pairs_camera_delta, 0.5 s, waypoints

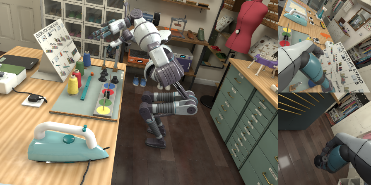R -286 -405 2076, -37 64 67, -83 8 -55, 17, tips 21 39 153, 34 76 155, 8 77 153. L -252 -392 1263, -93 10 35, 20 -66 72, 119, tips 21 14 152, 30 -130 154, 6 -130 154. Base. Camera 1523, 18 -84 -51

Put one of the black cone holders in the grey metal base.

R: position x=+55 y=-119 z=-120 rotation rx=+0.4 ry=-1.1 rz=-1.0 grip=-15 thumb thumb_x=+4 thumb_y=+17 thumb_z=-5 index index_x=-2 index_y=-10 index_z=-3 middle middle_x=+0 middle_y=-5 middle_z=-1 | L: position x=+0 y=+0 z=+0 | base forward=+0 left=+0 turn_left=+0.0
